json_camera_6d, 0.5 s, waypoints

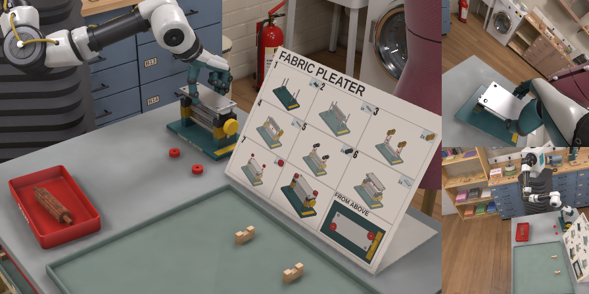R -31 -121 1482, 0 86 52, 78 -32 53, 50, tips 15 14 124, 23 79 125, 6 79 125, -10 43 56, -22 42 51. Base. Camera 786, 0 -85 -52
{"arm": {"position": [-0.031, -0.121, 1.482], "rotation": [-0.620, -0.405, 0.672, 0.784, -0.323, 0.529], "gripper": 0.050, "thumb": [0.015, 0.014, 0.124], "index": [0.023, 0.079, 0.125], "middle": [0.006, 0.079, 0.125], "ring": [-0.010, 0.043, 0.056], "little": [-0.022, 0.042, 0.051]}, "base": [0.000, 0.000, 0.000]}

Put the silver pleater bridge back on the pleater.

{"arm": {"position": [-0.031, -0.111, 1.488], "rotation": [-0.620, -0.405, 0.671, 0.784, -0.323, 0.529], "gripper": 0.035, "thumb": [0.018, 0.051, 0.113], "index": [0.022, 0.058, 0.121], "middle": [0.005, 0.059, 0.119], "ring": [-0.010, 0.043, 0.056], "little": [-0.021, 0.041, 0.052]}, "base": [0.000, 0.000, 0.000]}
